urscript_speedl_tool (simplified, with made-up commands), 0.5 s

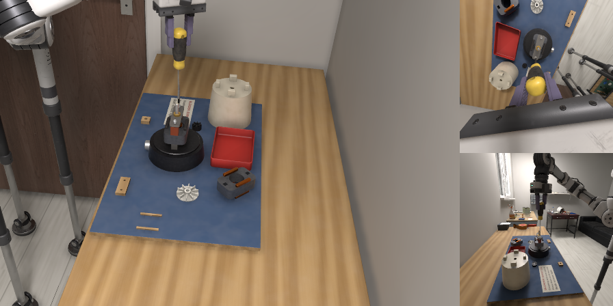R -82 501 1063, -1 100 0, -90 -1 -44, 32. Base. Camera 827, 5 61 79, 100 -8 0

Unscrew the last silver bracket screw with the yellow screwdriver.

speedl(in_tool([-0.002, -0.005, 0.001, 0.00, 0.00, 2.12]), a=5)
rq_move(255)
set_base([0.000, 0.000, 0.000])
